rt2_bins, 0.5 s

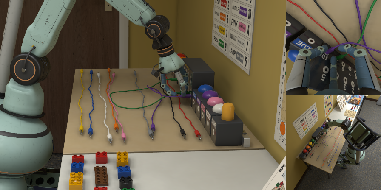R 468 -265 795, 34 -12 -93, 14 99 -8, 33, tips 0 -25 147, 21 12 147, -20 12 147. Base. Camera -372 -1710 1292, 41 86 -29, 90 -43 1

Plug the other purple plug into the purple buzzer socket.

0 102 111 143 149 137 72 199 128 128 128 127 128 128 128 128 128 128 128 128
